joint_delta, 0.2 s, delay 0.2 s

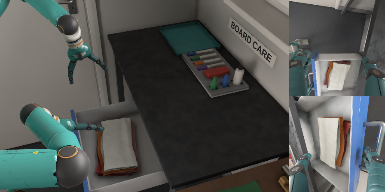R joints 112 45 -90 135 45 -94 -63, 446 -43 795, 60 2 -80, -80 0 -60, 126, tips 0 -75 145, 12 74 147, -12 74 147. L joints 149 77 -119 114 -76 65 59, 511 223 893, 16 0 -99, 99 1 16, 126, tips 0 75 145, 12 -74 147, -12 -74 147. Torso joints 358. Base. Camera 464 -734 1622, 21 70 -68, 95 -30 -1

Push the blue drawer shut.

R500510497477487522478500t500501500i500499500m500499500 L500499500499500500500500t500500500i500500500m500500500 B500500500
